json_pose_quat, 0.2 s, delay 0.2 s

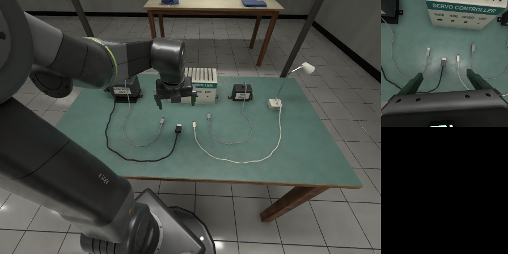R 227 -372 1007, 19 -21 -96, -66 -75 3, 110. Camera -119 -59 1421, 43 -48 -76, -75 -66 0
{"arm": {"position": [0.227, -0.372, 1.007], "rotation": [0.064, 0.927, -0.347, 0.126], "gripper": 0.110}}

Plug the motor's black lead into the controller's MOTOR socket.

{"arm": {"position": [0.235, -0.396, 0.982], "rotation": [0.086, 0.880, -0.438, 0.161]}}
